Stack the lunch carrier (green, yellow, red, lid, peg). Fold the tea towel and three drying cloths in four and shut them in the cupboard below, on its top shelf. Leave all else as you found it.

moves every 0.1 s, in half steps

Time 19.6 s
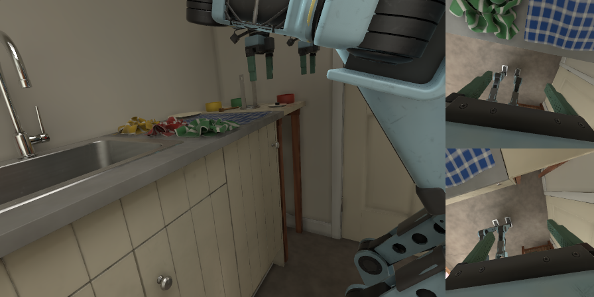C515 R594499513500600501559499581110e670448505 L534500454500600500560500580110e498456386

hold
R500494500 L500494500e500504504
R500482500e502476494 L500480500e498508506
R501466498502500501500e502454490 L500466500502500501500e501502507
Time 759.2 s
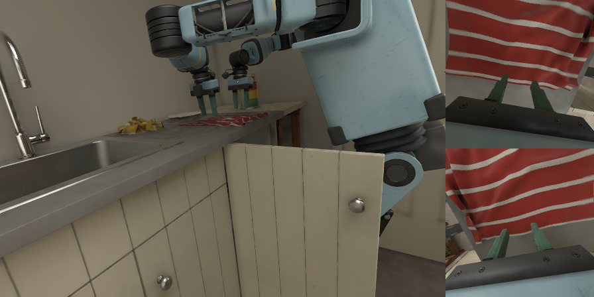C515 R518528523494599491422500562047e584454567 L484529481507599508578499438047e472467399

R492522503 L497526507
R496522500 L498526504
R498522499 L499524502
R498520499 L499522502
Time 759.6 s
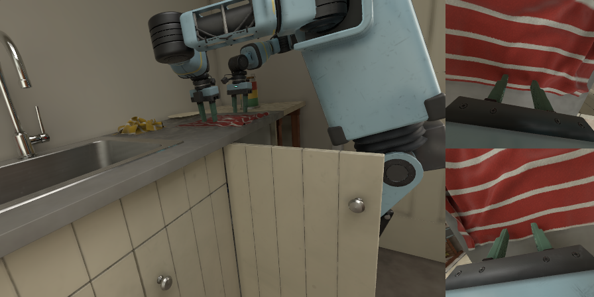C515 R516533523493599491422500562047e583457567 L483535482507599508578500437047e472470401

R498514499 L499514502
L500508500
R500502500
hold
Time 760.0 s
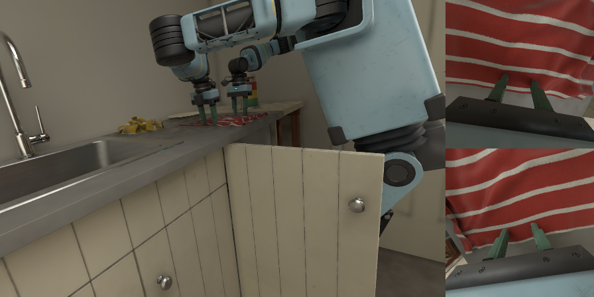C515 R516535523493599491422500562047e582458567 L483537482506599508578500437047e473471401

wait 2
L500502500
R500504500 L500504500502500501500
R500508500 L499508502
R500508500 L501508503
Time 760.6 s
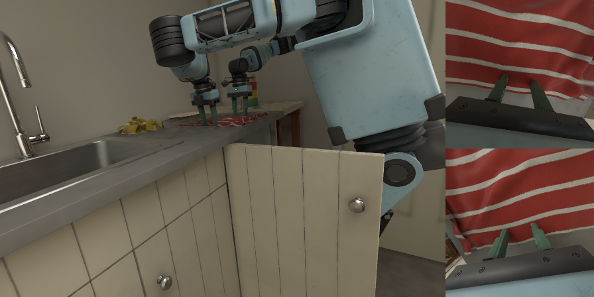C515 R516536523493599491422500562047e582459567 L483538482506599509578501437048e473472401

R500506500 L502508501500500500497
R500508500 L500510500500500500490
R498510499501500498490 L500510500500500500495
R498508499501500498490 L497508501499500502503
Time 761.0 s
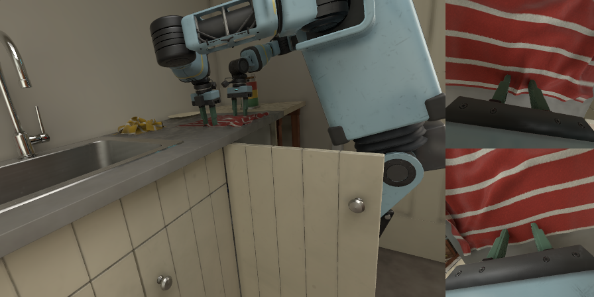C515 R516536523493599492422499562047e582459566 L484538482506599508578500437038e473472401

R500508500
R502508501498500499504 L500508500
R502508501498500499497 L500508500502500501490
hold
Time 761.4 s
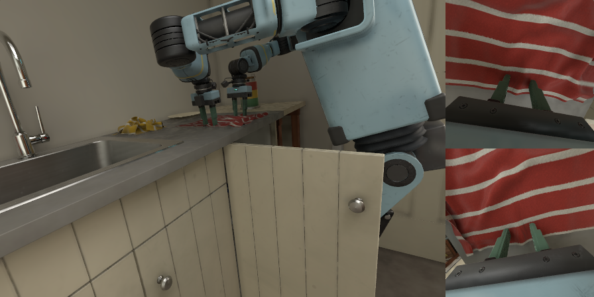C515 R516536523493599492422500562038e582459566 L484538482506599508578501437036e473472401

R500506500 L498506499500500500490
L497506501500500500504
R500508500
hold
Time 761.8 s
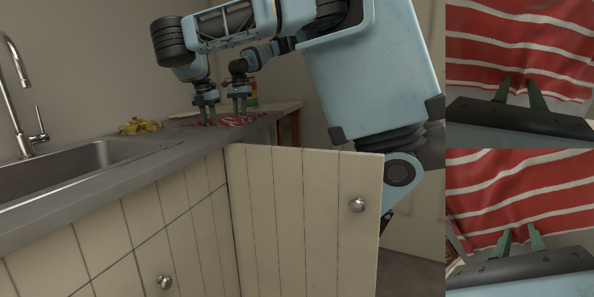C515 R516536523493599492422500563035e582459566 L484538482506599508578500437035e473472401

hold
R502506501 L500508500
R502506501500500500492 L500508500500500500490
R500508500 L501508498500500500490
hold
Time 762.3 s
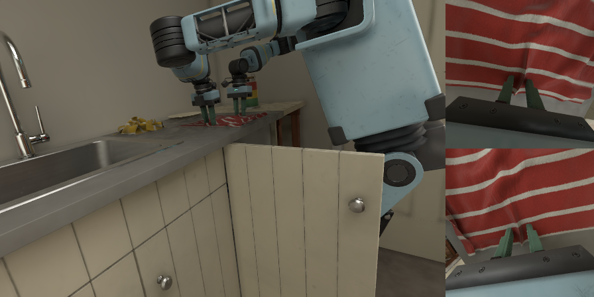C515 R516536523493599492422499563027e582459566 L484538482506599508578500437025e473472401

L498508499500498500504
hold
L498508499500500500500
R500508500498500499495 L500508500500500500492
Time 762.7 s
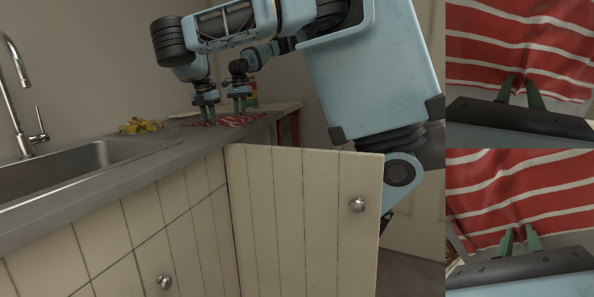C515 R516536523493599492422499563027e582459566 L484538482506599508578501438029e473472401

hold
hold
hold
R502508501501500498493 L498508499502500501494
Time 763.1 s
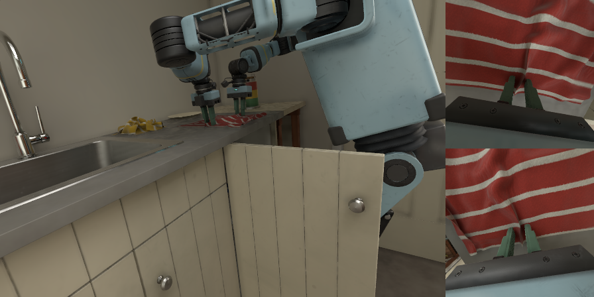C515 R516536523493599492422500563022e582459566 L484538482506599508578500438021e473472401

hold
hold
hold
R500508500498500499495 L497508501500500500494
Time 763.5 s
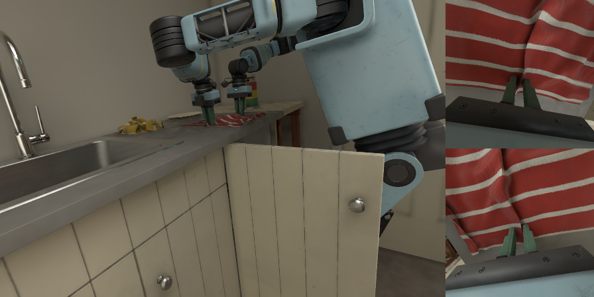C515 R516536523493599492422499563015e582459566 L484538482506599509578501438016e473472401

hold
hold
hold
R502510501500500500495 L498508499499500502497
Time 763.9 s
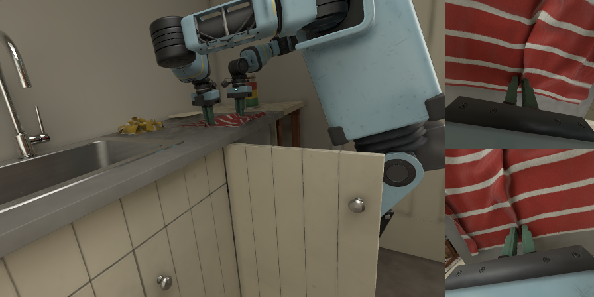C515 R516536523493599492422500563011e582459566 L484538482506599509578501438010e473472401

hold
R502508501501500498503
hold
R500508500498500499495
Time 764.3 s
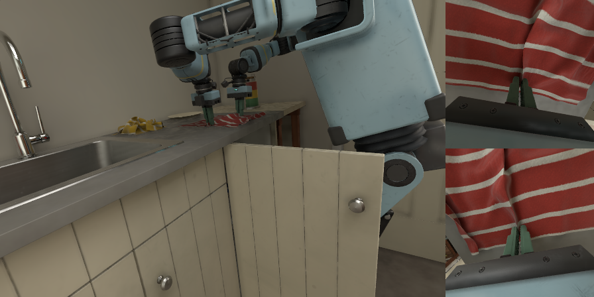C515 R516536523493599492422499563006e582459566 L484538482505599509578501438006e473472401

hold
R502510501
hold
L498510499
R502508501
hold
L498508499
R502510501
hold
hold
R502508501
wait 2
R502510501
hold
L498510499
R502508501
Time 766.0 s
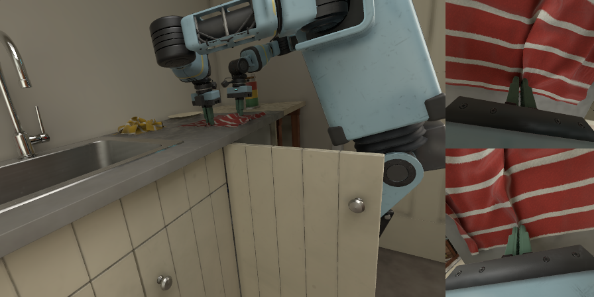C515 R516536523493599491422500562002e582459567 L484538482505599509578501438006e473472401

hold
R502510501 L498508499
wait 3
R502508501
hold
L498510499
R502510501
L498508499
hold
hold
R502508501
hold
L498510499
R502510501
L498508499
hold
hold
R502508501
hold
hold
R502510501
hold
L498510499
hold
R502508501
L498508499
R502510501
hold
hold
R502508501
hold
R502510501 L498510499
hold
hold
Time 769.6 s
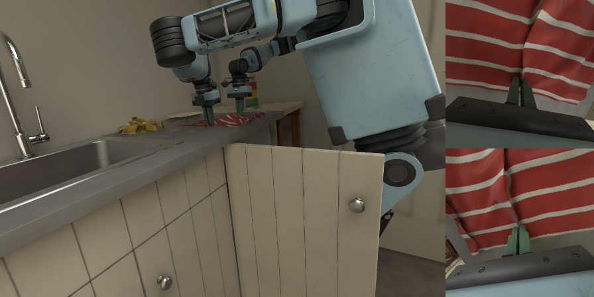C515 R516536523492599492422499562002e582459567 L484538482505599509578501438006e473472401

R502508501 L498508499
R502504501 L498504499
R502498501 L497498501
R502490501501500498500 L497488501501500498500
R500482500 L498480499501500498495
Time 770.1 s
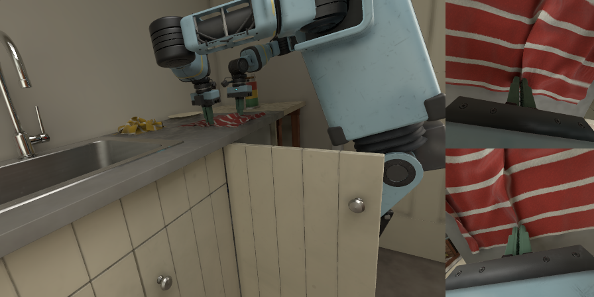C515 R516535523493599492422500563002e582459567 L483537482506599509578501438004e472472401

R500478500 L499476497
R500478500 L500476500498500499500
R500478500 L499476502
R502476501 L499474502
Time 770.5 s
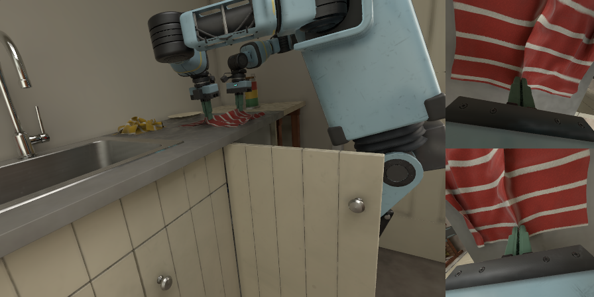C515 R516530523493599492422500562002e583457567 L483531482506599508578500438002e472469401

R502472501501500498500 L500470500
R500462500 L501462498
R498454499 L501456498
R499450502e503470497 L500448500
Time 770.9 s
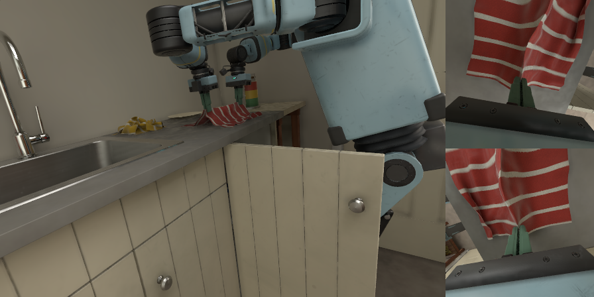C515 R516522523494600492422500562002e584453567 L483523482506599508578500438002e472466400

R497446501 L500446500499500497500
R497444501 L501444498e500468500
R498444499 L501444498500498500500
R500444500 L500444500
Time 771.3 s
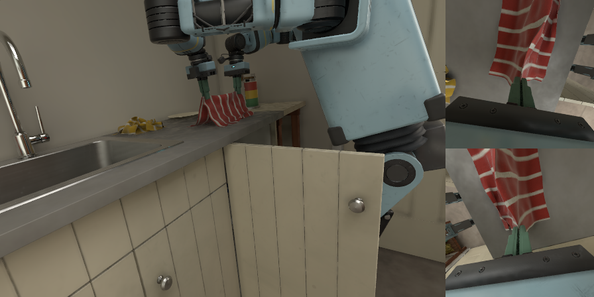C515 R516510523494600492422500562002e585447566 L483510482507599508579500438002e472459400

R499444502500498500500 L500444500
R499444502 L500444500
R499446502e503470493 L501446498
R499450502 L501450498
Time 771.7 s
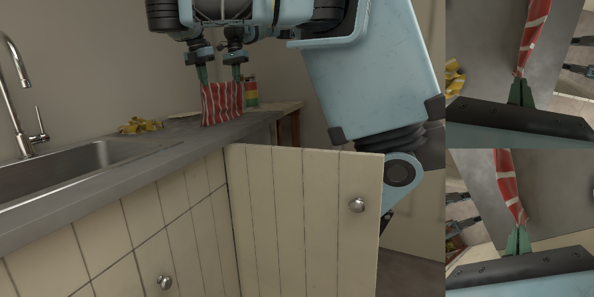C515 R516497524494600492421500562002e586441565 L483498482507599508579500438002e473454401

R498456499 L500456500
R498470499 L500470500
R497484501 L500484500
R500494500 L500494500
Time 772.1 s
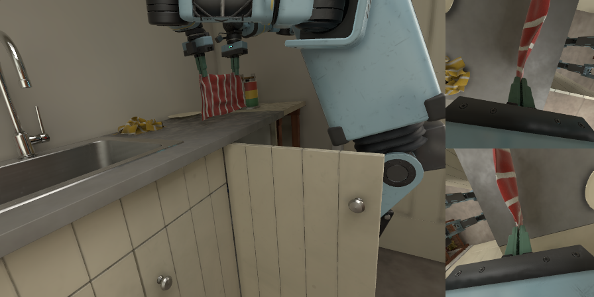C515 R516490524494600492421500562002e586438564 L483491482507599508579500438002e473450401

hold
hold
hold
hold
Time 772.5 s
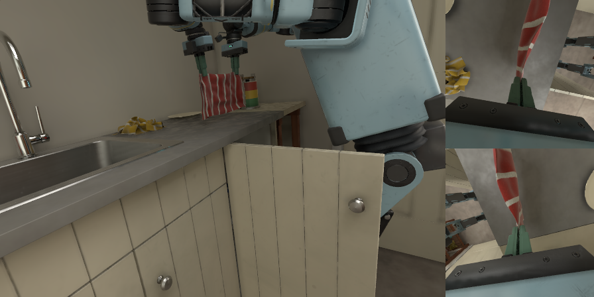C515 R516490524494600492421500562002e587438564 L483491482507599508579500438002e473450401

hold
hold
hold
hold
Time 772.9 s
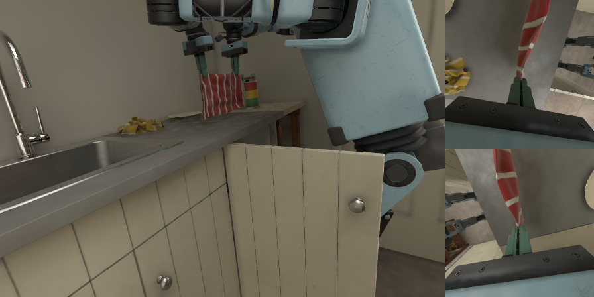C515 R516490524494600492421500562002e587438564 L483491482507599508579500438002e473450401

hold
hold
hold
hold
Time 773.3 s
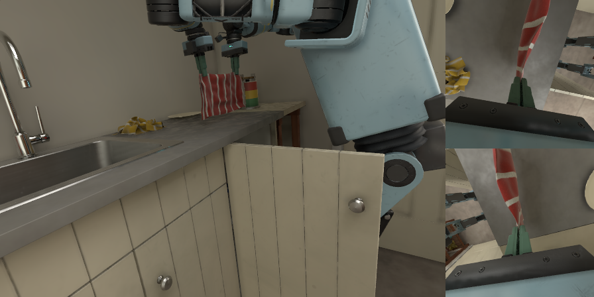C515 R516490524494600492421500562002e587438564 L483491482507599508579500438002e473450401

hold
hold
hold
hold
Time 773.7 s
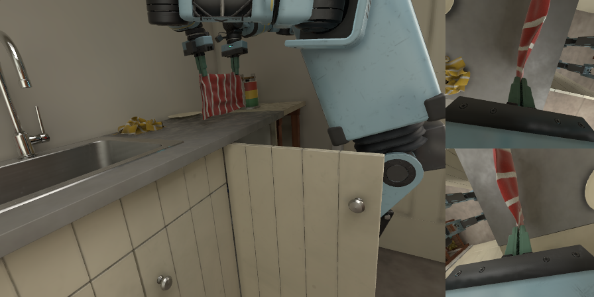C515 R516490524494600492421500562002e587438564 L483491482507599508579500438002e473450401

R503502497498498499500 L503502497
R509504495497498497500 L509504493499498497500e500494496
R520506489496500494500 L521506487496498494500
R532508481494500493500 L532508481493500491500
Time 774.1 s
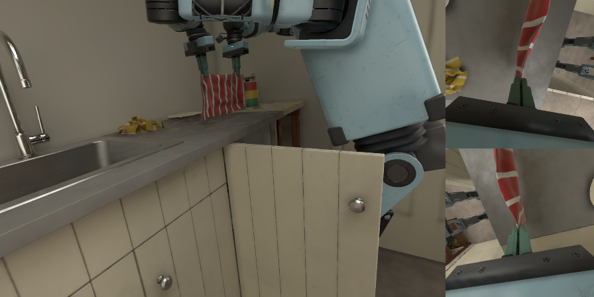C515 R518491522497599490421503561002e587439565 L485492480509599507579497439002e473450400

R539512475493500491500 L541512474491500490500
R544514473491500490500e513500505 L545514471491498490500
R545514471491498490500 L545514471491498490500
R545512471491498490500 L547514472492500488500
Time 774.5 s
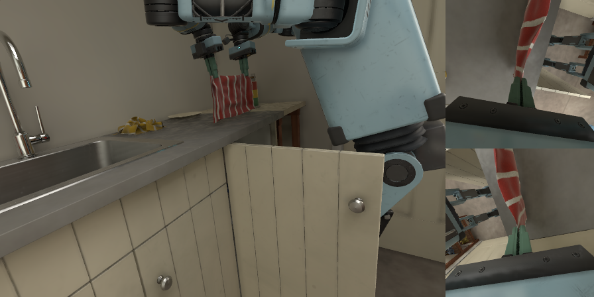C515 R527493517503599485421512560002e590439567 L495494474516599501579488440002e473451398

R544516473490498487500 L545518471490500487500
R539514475490498487500 L541516474490498487500
R534518477489498485500 L538518477490498487500
R529520482489498485500 L532520481490498487500
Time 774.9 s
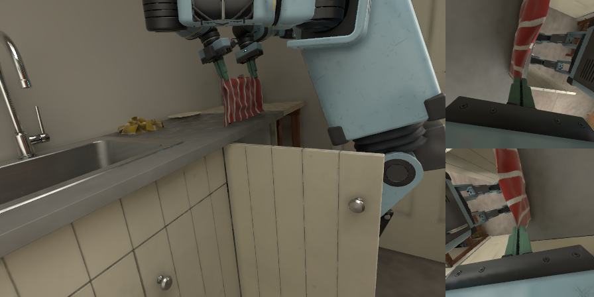C515 R536497511513597478422524558002e591443568 L504498469525597495578477442002e472455397

R523522488490498487500 L523522486489498485500
R514522493490500487500 L517524492491498485500e498514504
R501524503491500490500e493516501 L504524502492500488500
R489526511493500491500e486512496 L490524509492500492500
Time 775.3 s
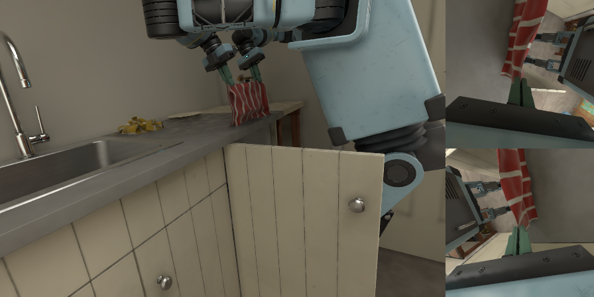C515 R539502510522593471424535555002e590447569 L508503467535593488576465445002e472459398

R482526516494500493500 L481526514494500493500
R477528518496500494500 L477528518496500494500
R477530518498500495500 L474528519496500494500
R474526519497500497500 L474526519497500497500
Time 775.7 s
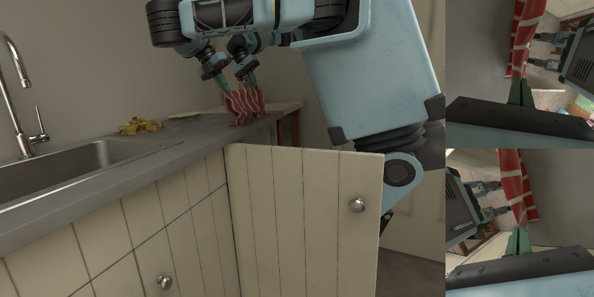C515 R534508513527591468426541554002e586451568 L503509471540591485574459446002e472462402

R474526521 L474526519
R473526523 L473524523
R473526523 L470524524500500500500
R470526524 L468526523
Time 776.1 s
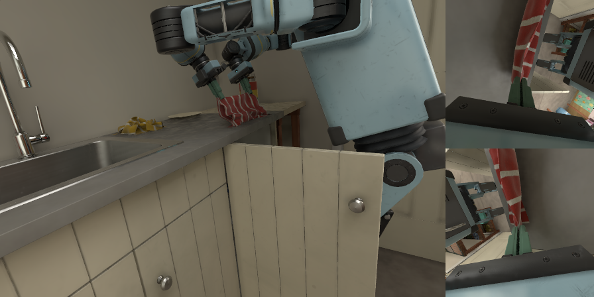C515 R528513518528590467427542553002e583455567 L497514475540590484573458447002e473465407

R470526524 L468526523
R470524524e479508489 L470526524
R470524524 L471524522
R470524524502500501500 L471524522501500503500
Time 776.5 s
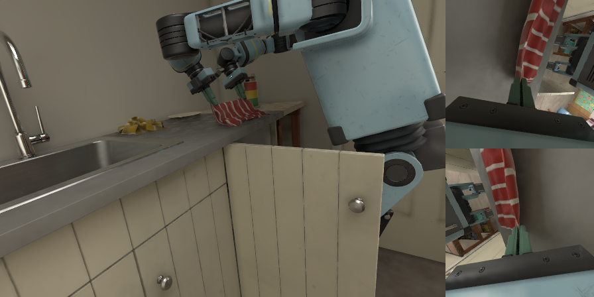C515 R521519524528590467427542553002e579458564 L490520480540590484573458447002e475468412

R471526522 L470524524
R471524522503500503500 L470524524501500503500
R474522521 L472522521503500503500
R474520519502500505500 L476518520505500504500
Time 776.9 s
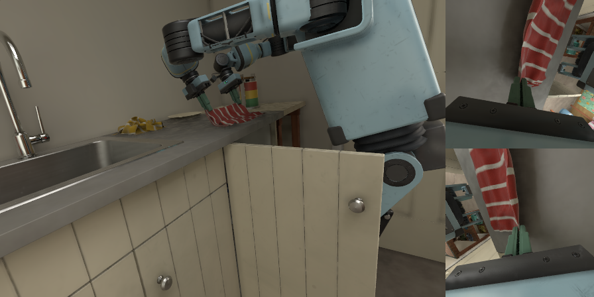C515 R516523528527591468426541554002e575461562 L484525485539591485574459446002e477470418

R477518518504500506500 L477516518504500506500e506498516
R477516518506500507500 L477518518504500506500e506498518
R477518518505500504500 L477518518504500506500
R477518518505500504500 L477516518504500506500
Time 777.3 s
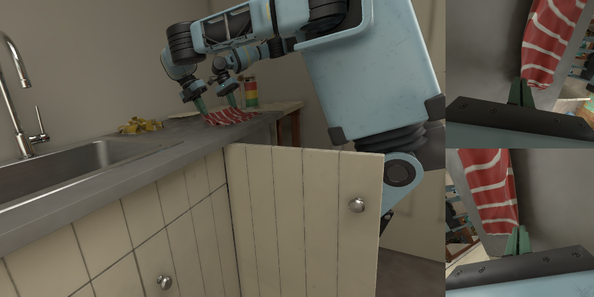C515 R510528533523593471425536555002e572463560 L479529489535593488576464445002e478471421

R480514517504500506500e486500492 L478514517504498506500
R482514516504500506500 L481514514505500504500
R487510510 L487510510503500503500
R494506504 L493504506
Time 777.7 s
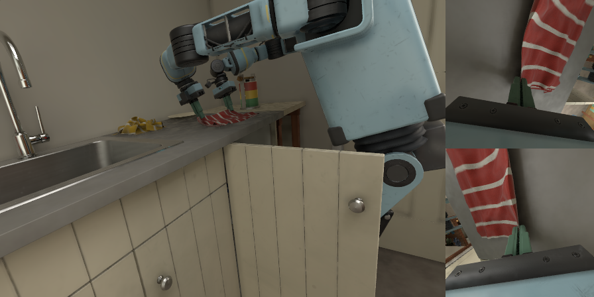C515 R506531536520594473424532556002e570464559 L475532492532594490577468444002e480472424

R497502503 L497502503
hold
hold
hold
R500496500501500503500 L500496500502500501500
